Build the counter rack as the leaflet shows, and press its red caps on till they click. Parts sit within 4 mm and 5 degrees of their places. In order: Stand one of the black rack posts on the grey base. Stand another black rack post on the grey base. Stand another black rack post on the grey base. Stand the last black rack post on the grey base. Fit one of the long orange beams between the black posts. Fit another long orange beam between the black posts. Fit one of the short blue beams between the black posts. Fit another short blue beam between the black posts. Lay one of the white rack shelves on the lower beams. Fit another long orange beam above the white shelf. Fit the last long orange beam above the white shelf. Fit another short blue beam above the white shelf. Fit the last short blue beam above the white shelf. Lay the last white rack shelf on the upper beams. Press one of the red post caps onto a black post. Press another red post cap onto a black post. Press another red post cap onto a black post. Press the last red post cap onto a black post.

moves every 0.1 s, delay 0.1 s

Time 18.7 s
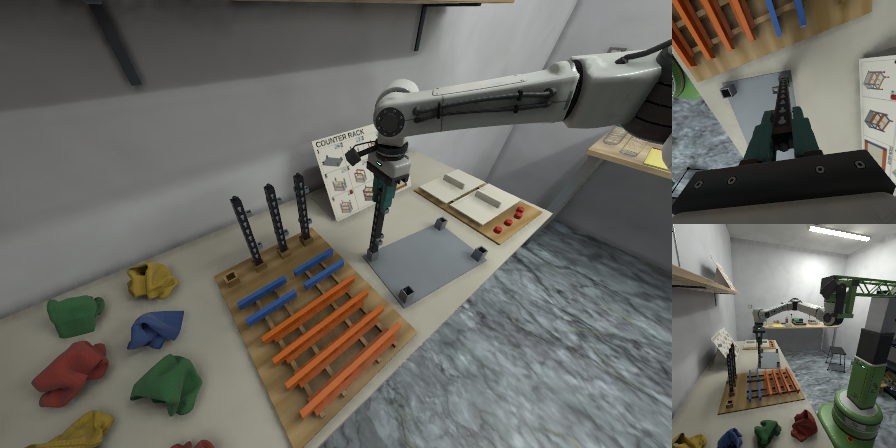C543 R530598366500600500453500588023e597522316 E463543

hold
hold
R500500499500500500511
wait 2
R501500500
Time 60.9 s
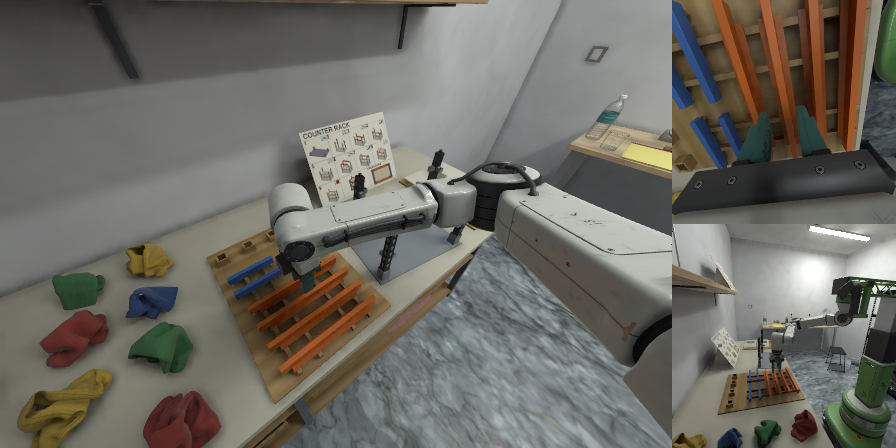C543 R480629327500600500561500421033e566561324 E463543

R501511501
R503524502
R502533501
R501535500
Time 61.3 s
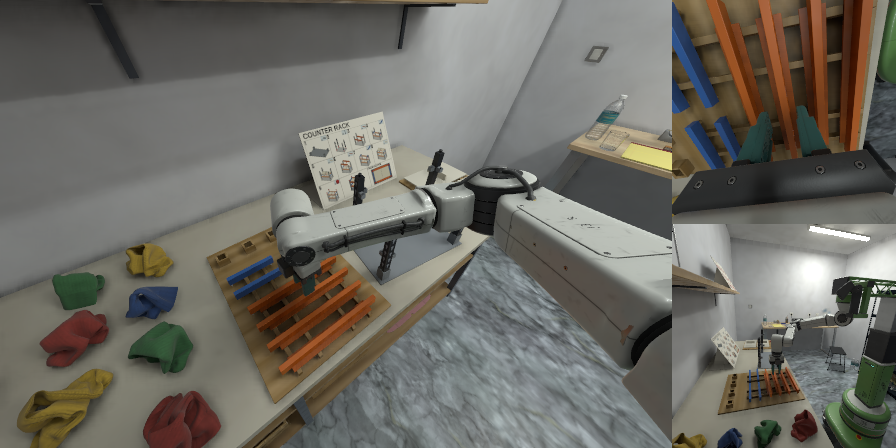C543 R481636328500600500561500421033e566566322 E463543

R500529500
R500520500500500500500
R501509500
R500503500
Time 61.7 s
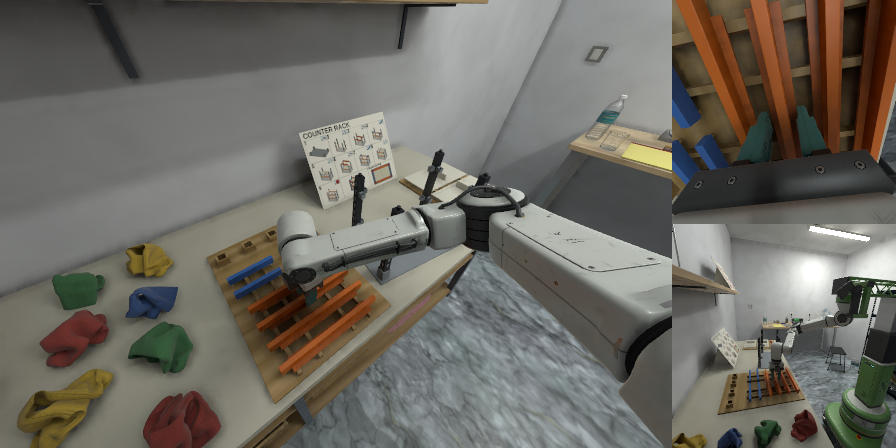C543 R481647328500600500561500421033e565571321 E463543

hold
R500499500500500500466
R500499499
hold
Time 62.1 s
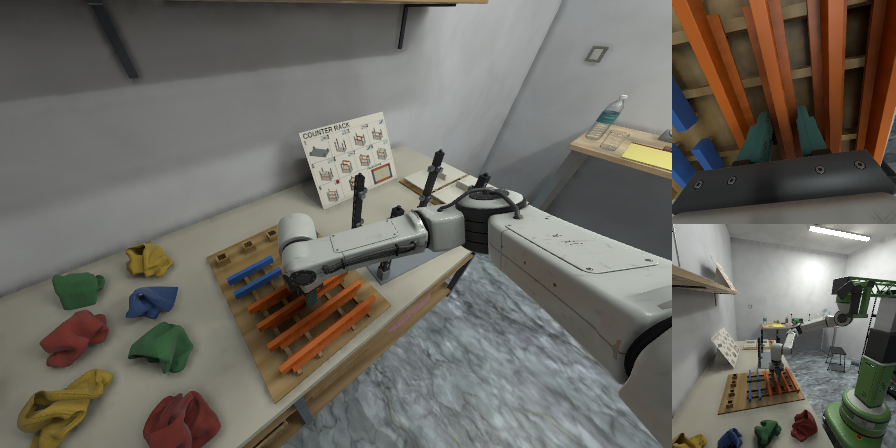C543 R481647328500600500561500421032e565571321 E463543

hold
hold
hold
hold
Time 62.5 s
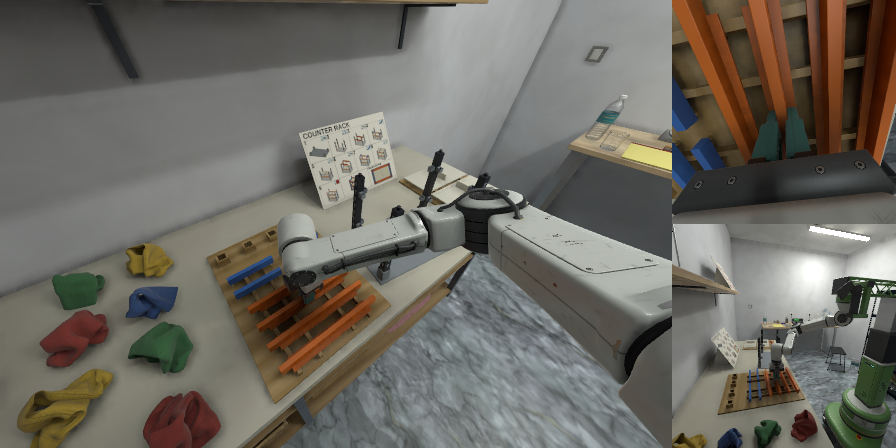C543 R481647328500600500561500421011e565571321 E463543

hold
R500498500
R500488500e500490504
R501476501
R505472505
R512474511
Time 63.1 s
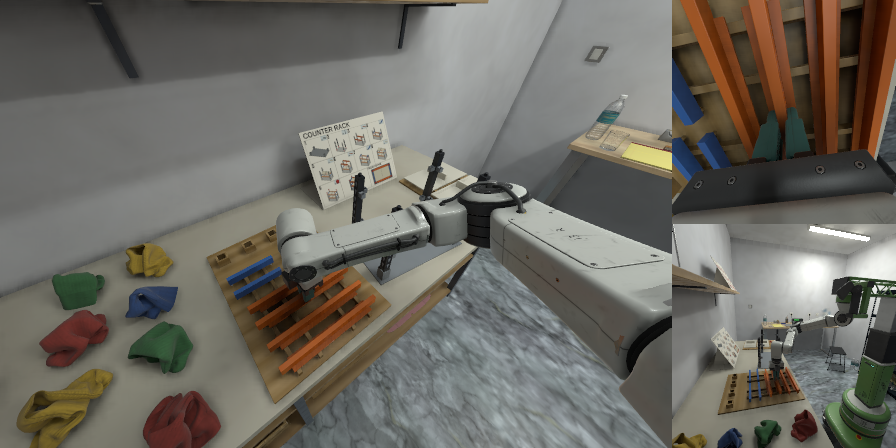C543 R481640328500600500561500421011e567566322 E463543

R521473520
R529472526
R534471530
R535472531e529478498
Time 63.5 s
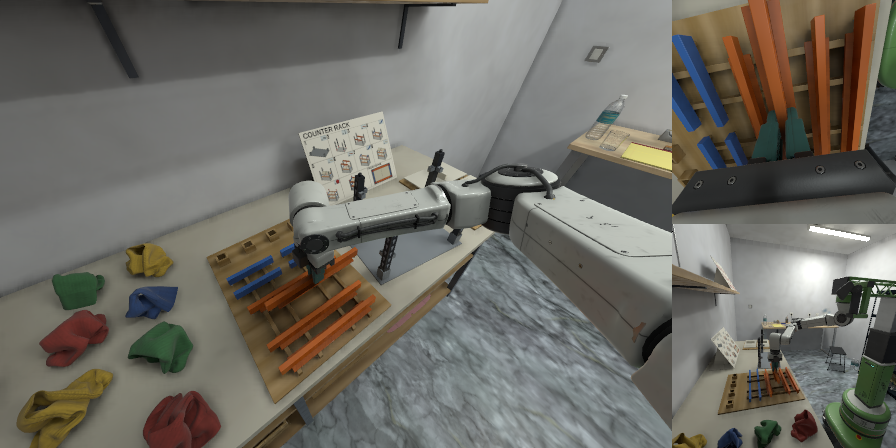C543 R491629337500600500561500421011e577559322 E463543

R534473532e525477498
R534473532
R535474531
R537475531
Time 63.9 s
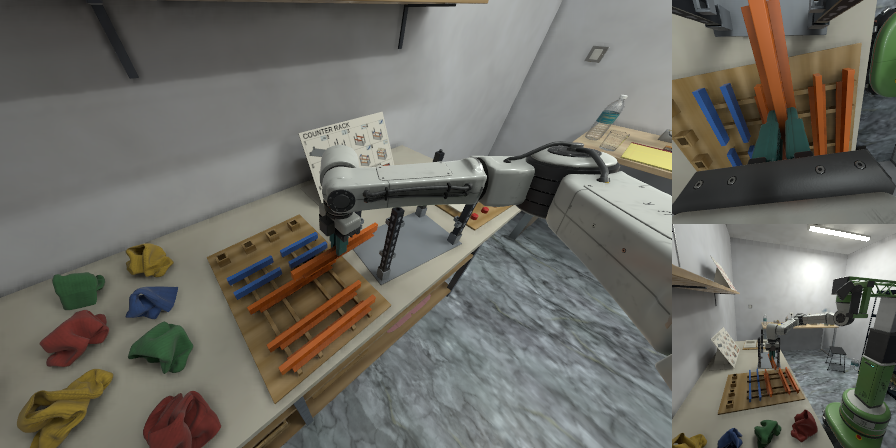C543 R506618350500600500561500421011e588551321 E463543

R538476531
R539478530e519482494
R541482529
R543487528500501499500
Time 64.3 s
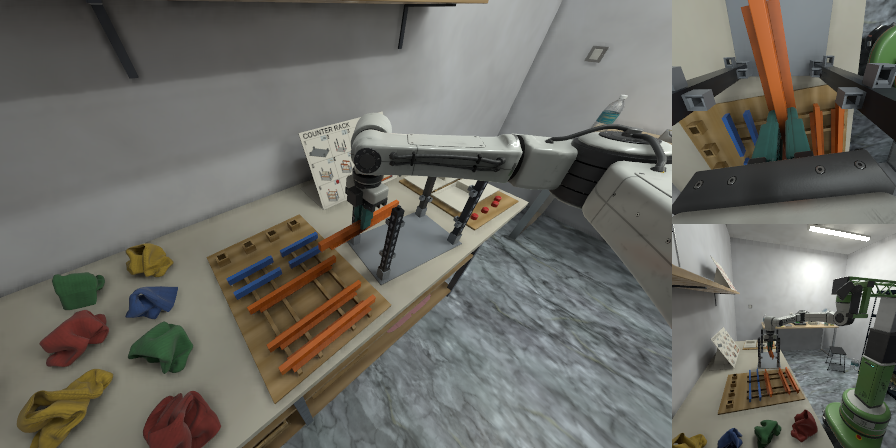C543 R522608363500600500561500421011e597544318 E463543

R544496528500503499500
R543503529501504500500e512500494
R540510532501507500500e507502496
R537514535501509500500e499505501
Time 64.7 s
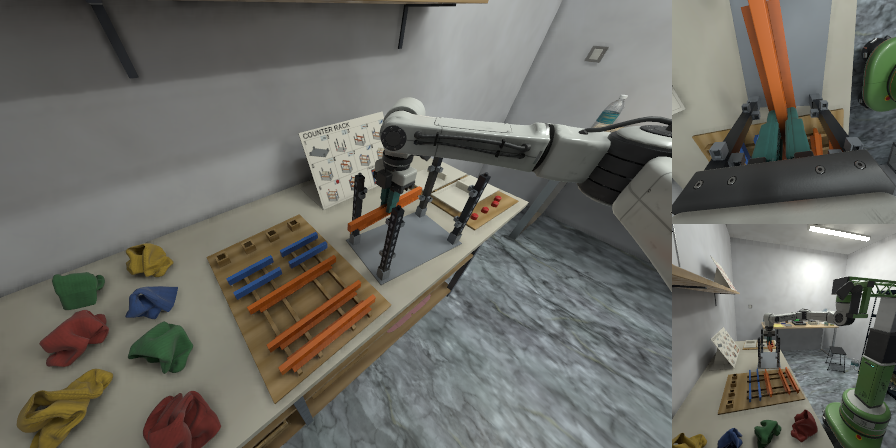C543 R543608377500600500556500417011e602544315 E463543

R532518536500510500500e493511502
R528519534501509500500e488510506
R518519527501507500500
R507519520
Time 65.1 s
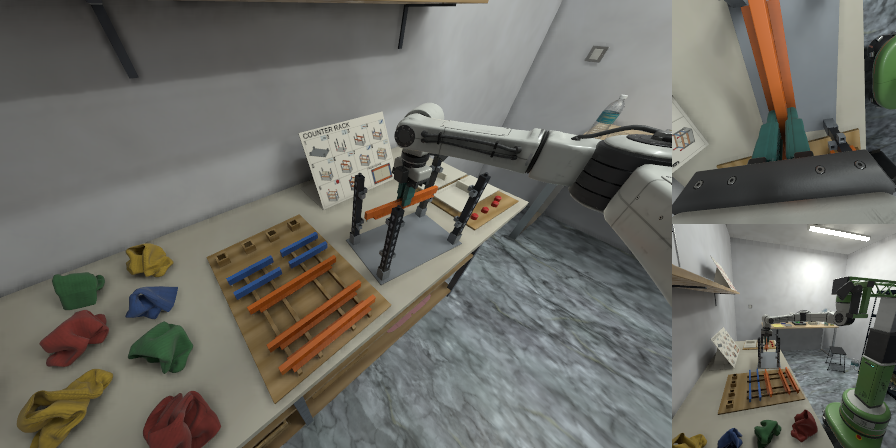C543 R554616390500600500546500411011e598548317 E463543

R498517515
R495515512
R497508507
R499502502
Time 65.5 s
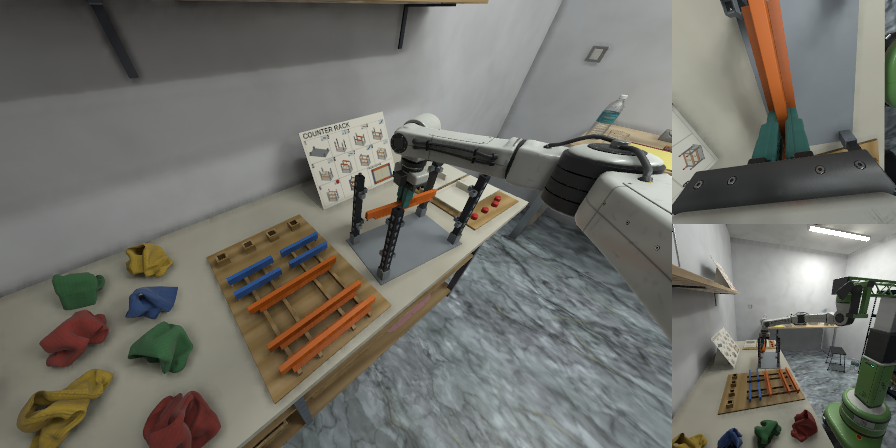C543 R554623396500600500544500410011e591552319 E463543

R500499500500501500500
hold
hold
R498499501
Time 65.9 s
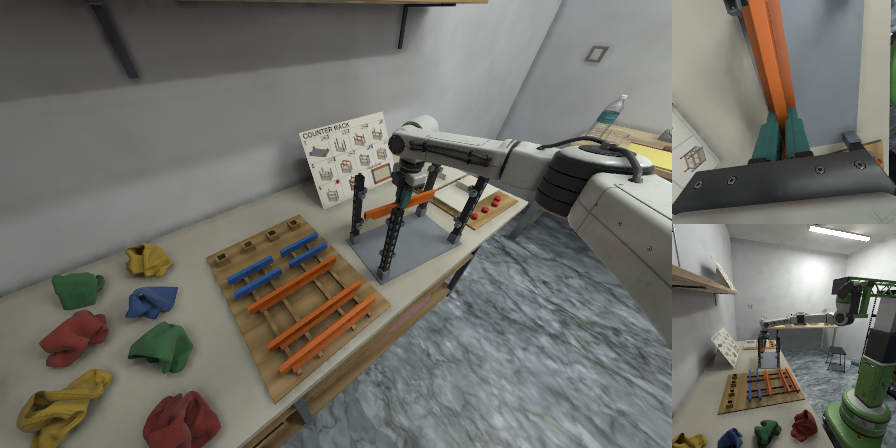C543 R554623396500600500544500410011e591552319 E463543

R496499502
R495499504
R496499505
R497500503
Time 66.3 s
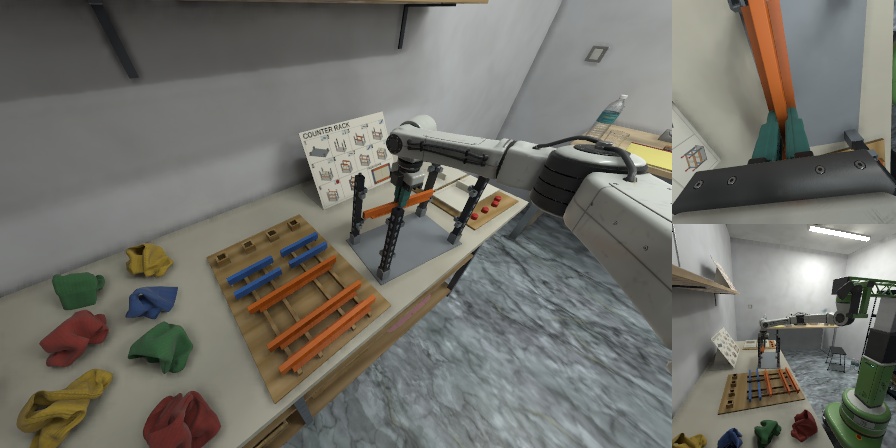C543 R552623398500600500544500410011e588552320 E463543

R496500502
R495499504
R495499507
R497500507500498500500
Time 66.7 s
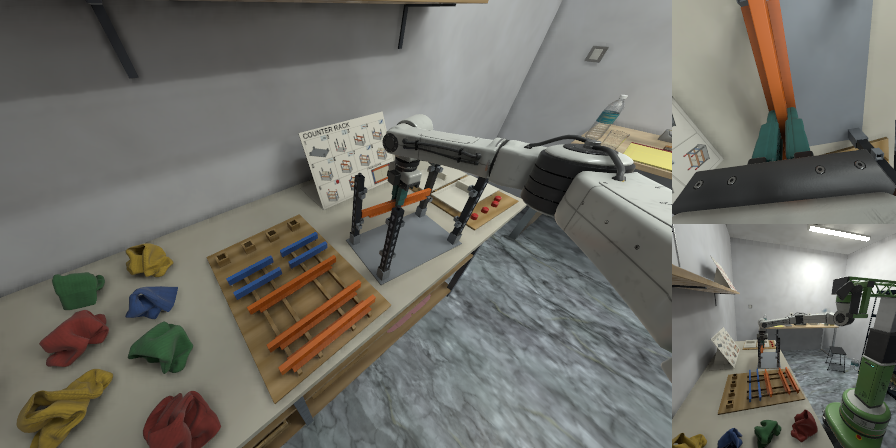C543 R550623399500600500544500410011e585552322 E463543

R498501506500497500500
R499502504
R500503502500499500500
R500505500
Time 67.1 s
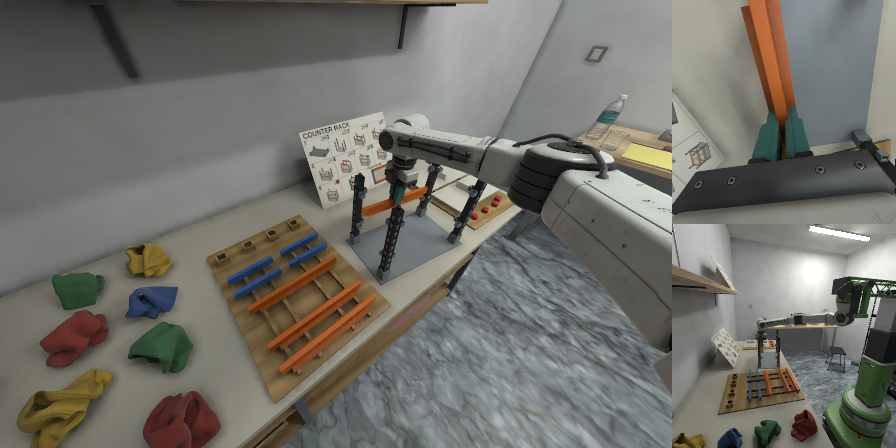C543 R550624402500600500546500411011e582553323 E463543

R500505500
R500505500
R500505500
R500505500
